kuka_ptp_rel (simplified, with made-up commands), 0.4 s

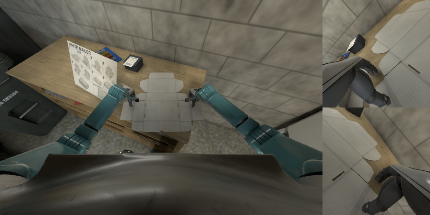R joints 30 27 -45 83 15 -61 41, 514 -209 24, -5 -3 -100, 100 -1 -5, 72, tips 15 3 124, 21 91 125, 4 91 125. L joints 23 17 -29 83 8 -63 28, 515 202 25, -5 3 -100, -100 0 5, 73, tips 15 -3 125, 21 -91 126, 4 -90 125. Torso joints 449. Base. Head 0 60. Camera 96 0 640, 51 0 -86, 0 -100 0

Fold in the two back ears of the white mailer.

R: PTP_REL {A1 -0.21, A2 -0.67, A3 -0.19, A4 -1.82, A5 -0.54, A6 1.52, A7 -0.03}
R: GRIP(72.6)
L: PTP_REL {A1 -0.05, A2 -0.45, A3 -0.18, A4 -1.96, A5 -0.39, A6 1.79, A7 0.02}
L: GRIP(73.1)
